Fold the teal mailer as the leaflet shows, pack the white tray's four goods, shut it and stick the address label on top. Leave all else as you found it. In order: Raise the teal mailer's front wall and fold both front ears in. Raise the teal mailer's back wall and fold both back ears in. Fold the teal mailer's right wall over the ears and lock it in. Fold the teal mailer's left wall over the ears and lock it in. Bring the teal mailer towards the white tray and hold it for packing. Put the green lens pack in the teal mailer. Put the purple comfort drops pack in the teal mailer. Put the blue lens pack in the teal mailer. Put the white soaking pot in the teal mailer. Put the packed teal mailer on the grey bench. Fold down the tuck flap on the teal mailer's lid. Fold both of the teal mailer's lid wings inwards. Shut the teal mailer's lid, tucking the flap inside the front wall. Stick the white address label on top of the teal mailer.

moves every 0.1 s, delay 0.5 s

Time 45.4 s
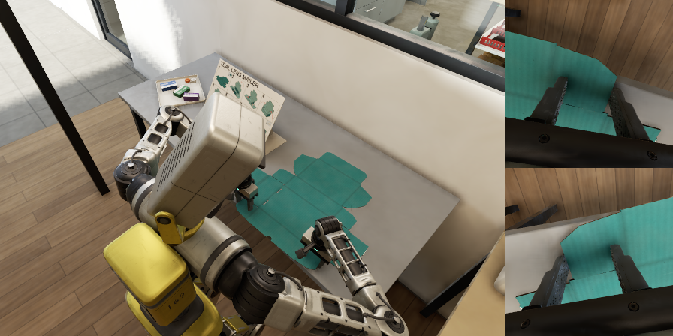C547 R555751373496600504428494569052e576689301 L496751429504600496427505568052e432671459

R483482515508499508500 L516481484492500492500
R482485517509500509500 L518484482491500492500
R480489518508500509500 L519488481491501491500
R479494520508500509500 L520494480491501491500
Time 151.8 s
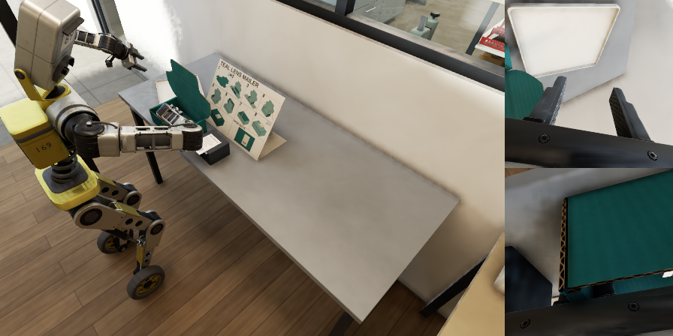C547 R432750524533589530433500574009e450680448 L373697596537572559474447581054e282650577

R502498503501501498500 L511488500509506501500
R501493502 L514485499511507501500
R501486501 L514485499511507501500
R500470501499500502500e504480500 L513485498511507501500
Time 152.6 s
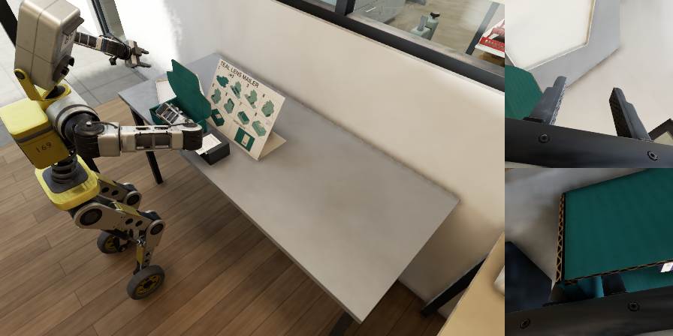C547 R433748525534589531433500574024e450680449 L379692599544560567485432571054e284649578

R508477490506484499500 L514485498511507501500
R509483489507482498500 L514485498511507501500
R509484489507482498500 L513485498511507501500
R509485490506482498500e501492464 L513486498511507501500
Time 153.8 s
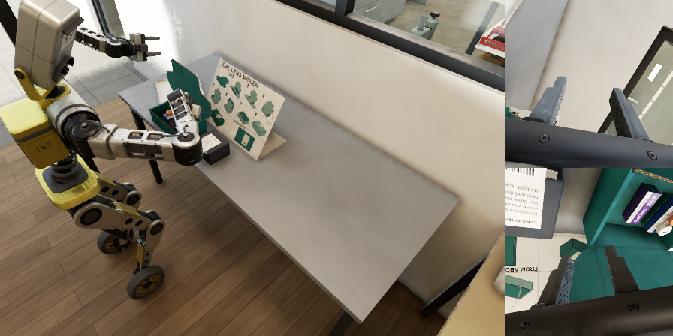C547 R441714516509583555404493526040e455663417 L396673596565527571505405532054e293644579

R512490493505481499500 L526495474504503500500
R512490495505481499500 L526498472
R513491498505480499500 L526500471
R513492503505480499500 L525501471e539493490
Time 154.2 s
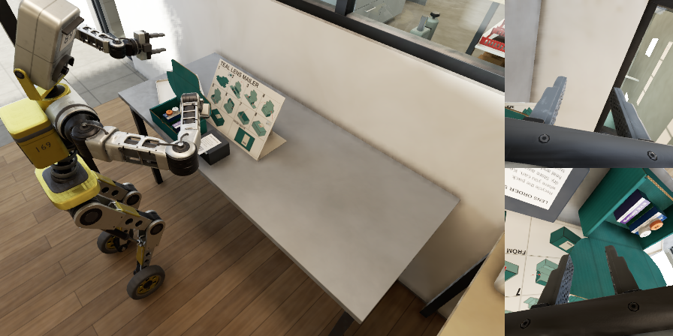C547 R446709513493578562400493498040e453663407 L404667592571517568510402515054e298641579

R514493508505481499500 L525501471e538494488
R515495515505481500500 L525501471e537497487
R516496521505481500500 L524501473e535497485
R514497522504484499500 L519501479
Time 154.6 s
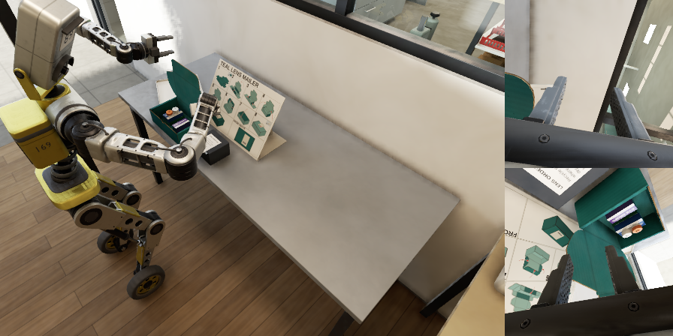C547 R452705510476573563405494470040e452664404 L416665581574514566511401509054e312637578

R511498518503487499500 L512500486
R506498510502493499500 L505500493
hold
R501500500
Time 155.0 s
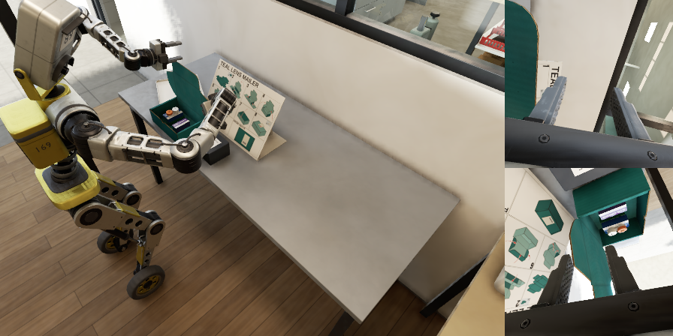C547 R458702515458569559417498444040e454667413 L427665568574514566511401509054e329635573

hold
L500501501
L502506502
L503512503
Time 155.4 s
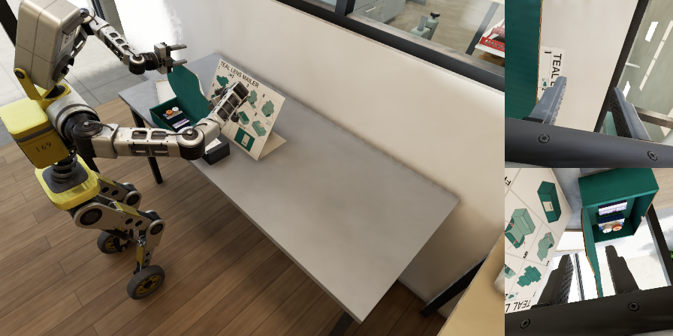C547 R462701521449567554427501431040e455668428 L432665563573514566511401509054e337635569

L502512501
L498508498
L494505495
L492505494
L491506493499500501500
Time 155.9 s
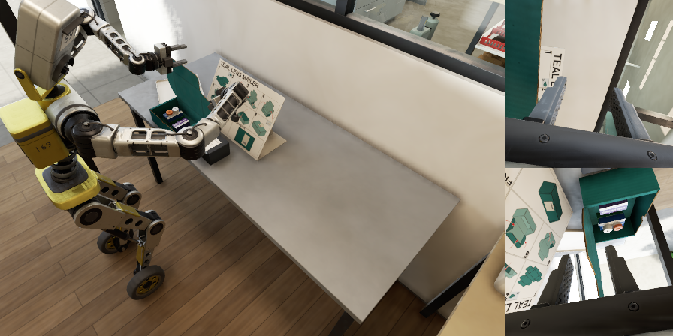C547 R462701521450567555427501432040e455668428 L432666564574514566511401509054e337636569

L489509491497500504500
L488514490494500507500
L488519490491500511500e497497500
L490525492489500514500e496497501
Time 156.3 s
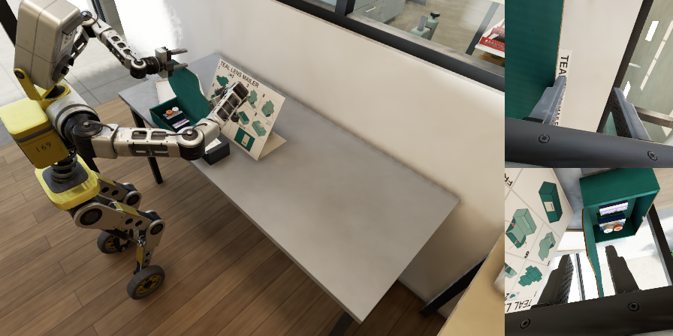C547 R462701521450567555427501432040e455668428 L431670563574514566511401509054e338638570

L492531494487500516500e497501502
L493536495486500517500e498504503
L494532497486500516500
L496523498487500516500
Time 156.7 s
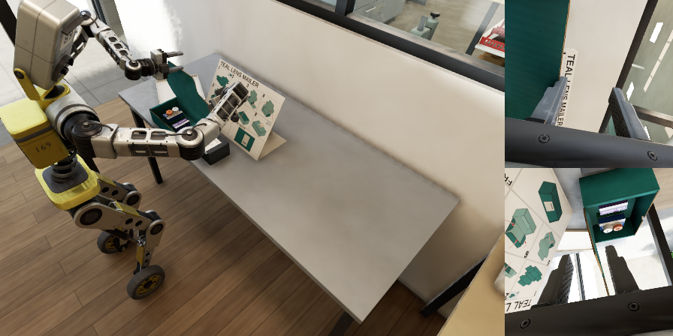C547 R462701521450567555427501432040e455668428 L427672559573519566514402513051e337637570

L499519501487500516500
L502518504487500515500
L503517504488500515500
L504515504488500515500
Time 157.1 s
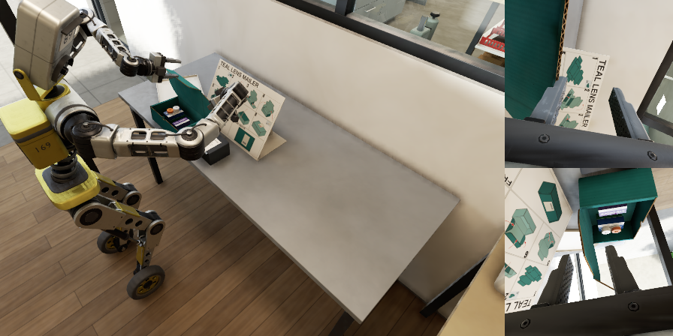C547 R462701521450567555427501432040e455668428 L423681556567543560532410529053e336637570

L504513504487500515500
L504513504487500514500
L504513503488500514500
L503512503488500514500e513505494
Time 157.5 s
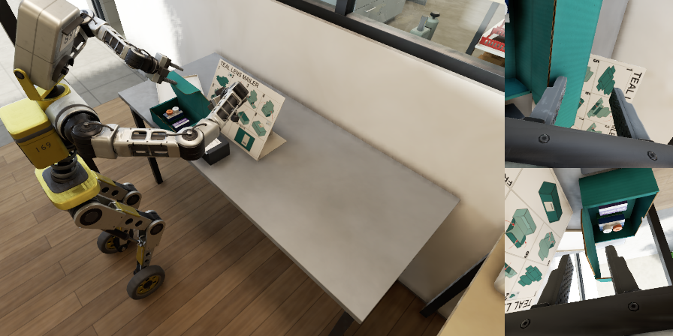C547 R462701521450567555427501432040e455668428 L422688555555567549550426545053e336638571

L503512502488500514500
L502512501488500514500
L500515500487500514500
L500519500488500514500
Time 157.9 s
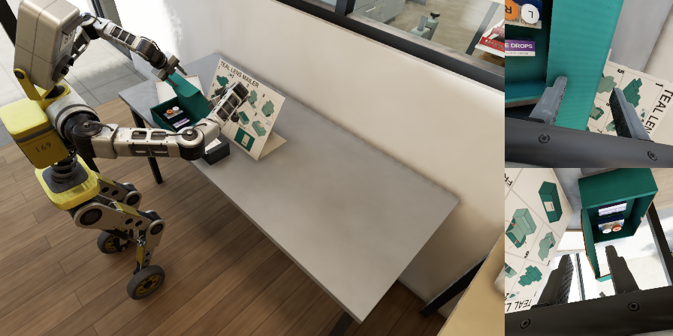C547 R462701521450567555427501432040e455668428 L424694556539585535564448557054e338641571

L500521500490500512460
L502517502493500508460
L505511504496500504460
L507507506499500501491
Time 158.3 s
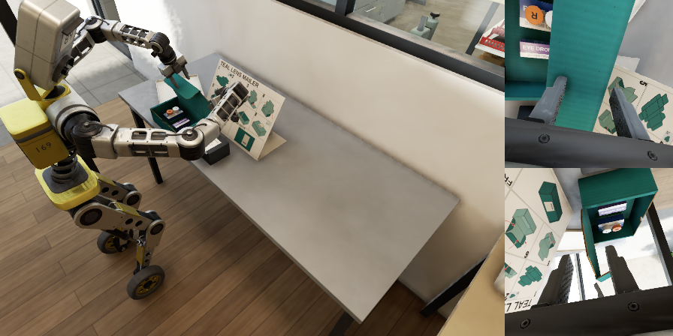C547 R462701521450567555427501432040e455668428 L424698557520596518572473564054e344644568

L507505506500500500495
L505504505
hold
hold
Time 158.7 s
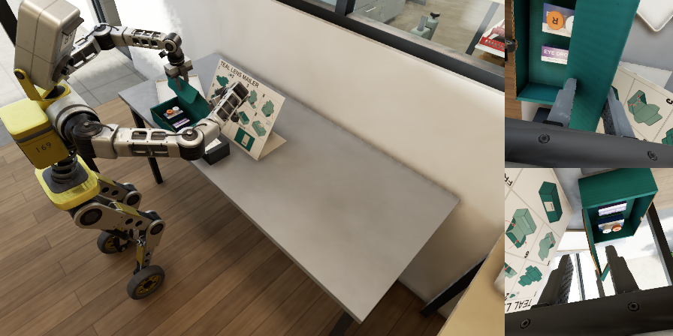C547 R462701521450567555427501432040e455668428 L424705557504600503574495567018e351649565

hold
R499503503500499501500 L500504500501500499540
R498506506499499501500 L499504499501500499540
R497507508 L498504498500500500540
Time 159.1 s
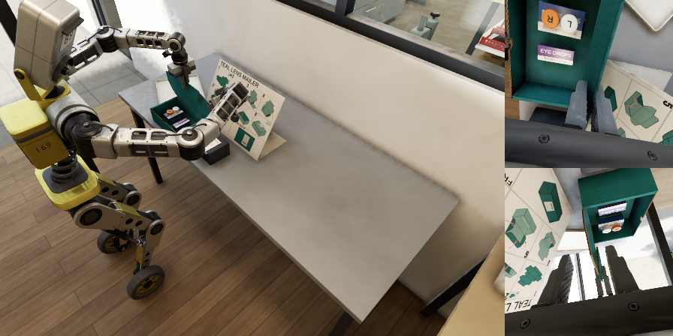C547 R462701521450567555427501432040e455668428 L427705559502600502574497567007e354651563

R497506507499500501500 L497498498500500500511
R498505506 L498479498
R499504504499500501500 L499461501500500499486e496480498
L493458509497500497500e487479505
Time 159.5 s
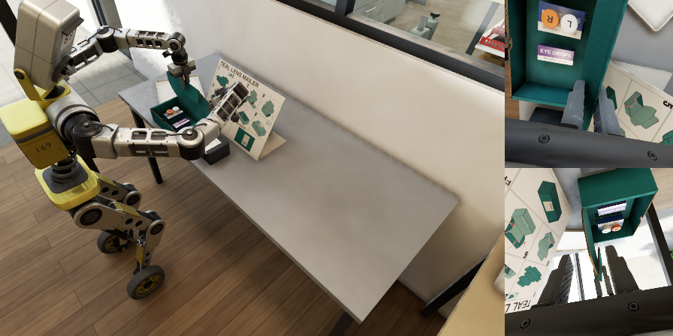C547 R462702522449567554427500431040e455669429 L426706559502600502574497567028e353651563

L485467519493500494500e473489517
L477482530488500491500e461501527
L472495535486500489500
L470501537485500489500
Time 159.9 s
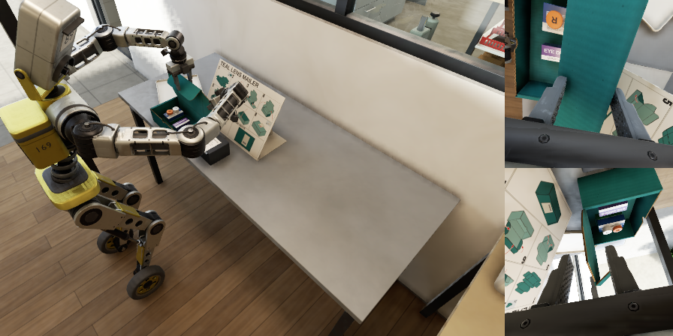C547 R461704525448567553427499431040e455670432 L425701558502600502574497567054e352650564

L470500538485500489500
L470500538485499489500
L470502537485499489500e463517512
L474508532485500488500e468518508
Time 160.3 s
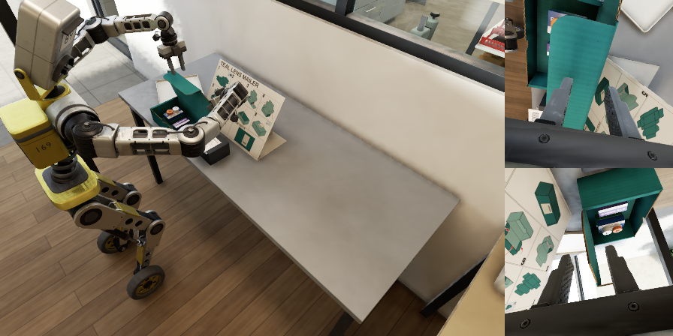C547 R460705525448567553428498431040e455670433 L418689568513599490574497567040e342644570

L480516527486500488500
L487527520486499489500
L492532515486499489500
L495528510489500492500
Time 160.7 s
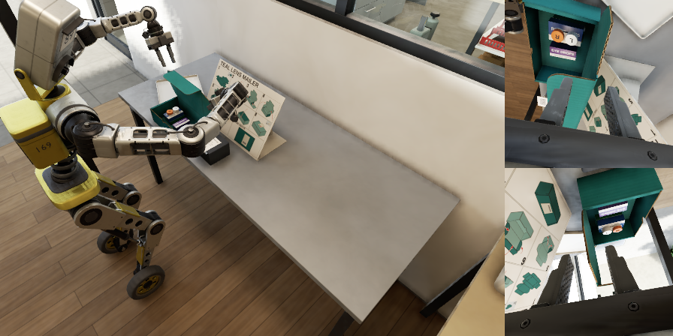C547 R461705525448567553428498431040e455670433 L405689583530590469573499568040e323653579

L497520506493500495500
L500510501496500497500
hold
hold
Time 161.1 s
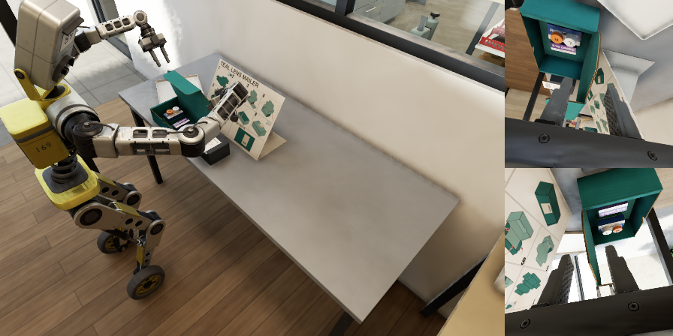C547 R460705525448567553428498431040e455670433 L397698594545575452573501569040e312662582

hold
hold
R495508508500499500500e499500506 L506508494
R489516515 L513516489500501501500
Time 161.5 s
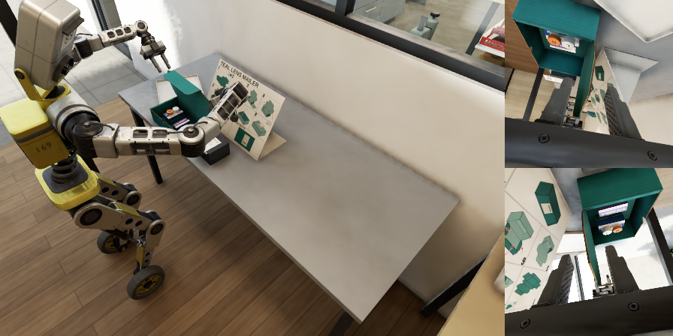C547 R461705525448567553428498431040e455670433 L396705596550567445573502569040e311669581

R487519517500499500500 L515520486
R487518514 L513517486500500500500
R490513510 L509512489
R493508506 L506508493
R498504502
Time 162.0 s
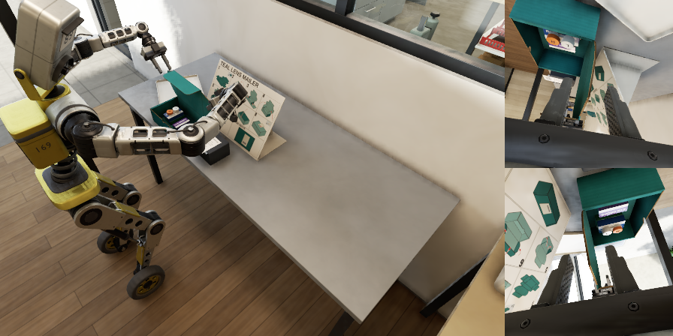C547 R459707527447567552428498430040e455670434 L397707594550567445573502568040e312670581

R499501501 L501501499
hold
R500500500500500500460 L500500500500500500460
hold
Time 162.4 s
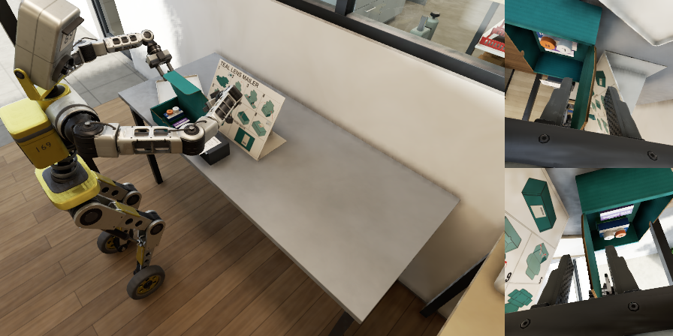C547 R454713532447567552429498430040e454673438 L402713589549567445573502568040e315673581

hold
hold
R500500500500501500500 L500500500500499500500
R498500498500508500500 L498500499500492500500e482496502
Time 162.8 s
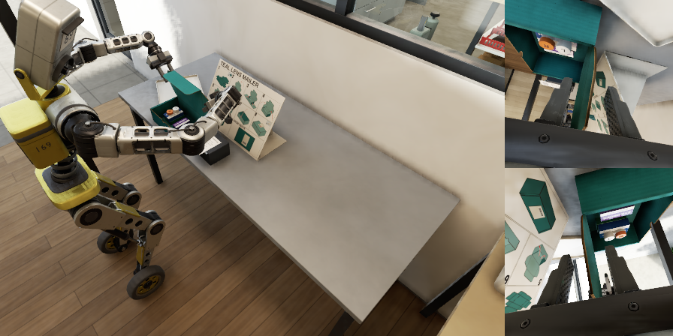C547 R453714533447567552429498430040e453674438 L403714589550567445573502568040e315674581

R495500496500515499500 L496500496501486500500
R493500495501518499500 L494500494501482499500
R493500495501519499500 L495500494501482499500
R493500496500519499500e501489476 L495500494501482499500
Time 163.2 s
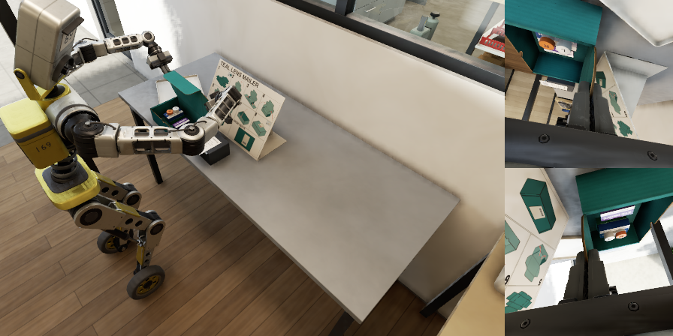C547 R454714533447567552428498430002e453674438 L403714589549567445573502568002e315674581

R493501496500518499500e500487479 L496501494501482500500
R493501497500519499500e500486484 L496501494501482500500
R493501498500519499500e500486487 L497501494501482500500
R493501498500519499500e500487493 L497501494500482500500
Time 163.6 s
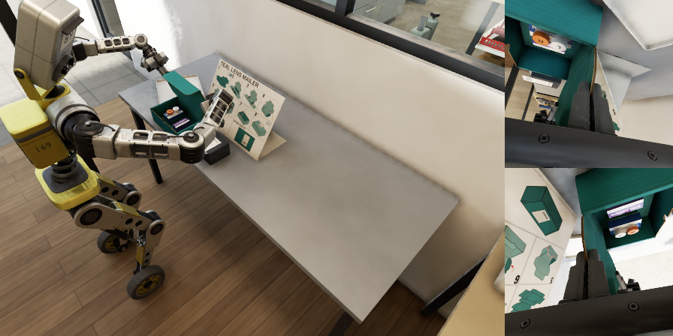C547 R452714531461567563415500447002e454673429 L401714587561567457557501582002e304673581

R493501498500519500500e500490497 L497501493500482500500
R493502499500519500500e500496500 L498501493500482499500
R493502500500519500500 L499502493500482499500
R493502501500519500500 L499502493499482500500
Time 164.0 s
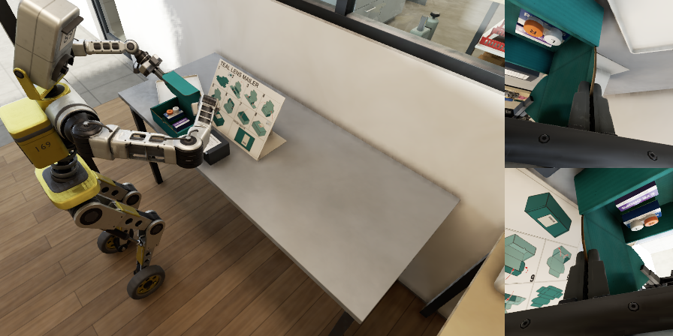C547 R449714530481566572404502473002e455668419 L400714584571566476534499594002e292670580

R494501502500519501500 L500501493499482500500
R494501502500519501500 L501501493499482501500
R495501503500519501500 L502501494499482501500
R495501504500519501500 L502501494499482500500
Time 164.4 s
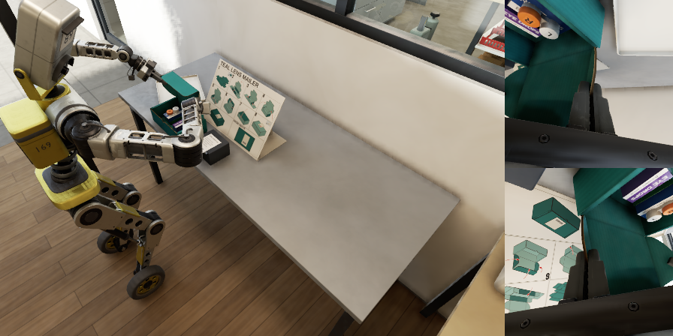C547 R445714529502565576400503501002e455665417 L399714581576565496507497600002e286667579

R495501504500519501500 L503501494499482500500e519506503
R495501504500519501500 L503501495499483500500
R495501504500518501500e497504531 L504501495499483500500
R495501505500518501500 L504501495499482500500
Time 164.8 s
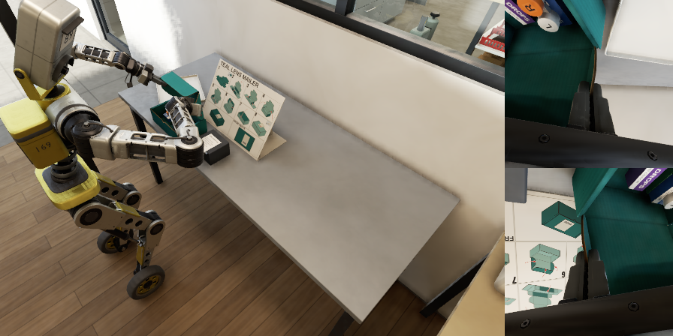C547 R442714529523564573404502529002e455670421 L399714578575564517480498598002e286668579

R495501505500519501500 L504501495499482500500
R495501505500519501500 L505501495499482500500
R495502504501517500500 L504502495500484499500
R494505500505510495500 L499505494504490494500
